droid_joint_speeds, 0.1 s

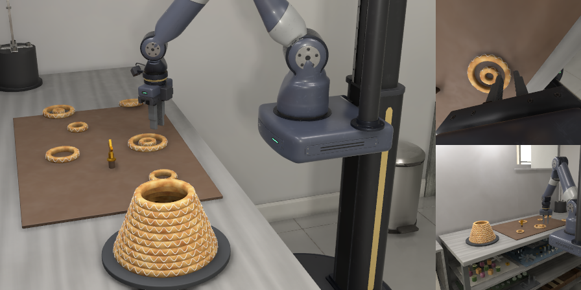R joints 18 41 99 0 40 27, 452 -124 56, 0 0 -100, -70 -71 0, 25. Torso joints 527. Base. Camera 808 1578 725, -28 -88 -39, -95 30 0

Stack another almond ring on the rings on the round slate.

[0.00, 0.00, 0.00, 0.00, 0.00, 0.00, 0.78, 0.000, 0.000, 0.000, 0.00]
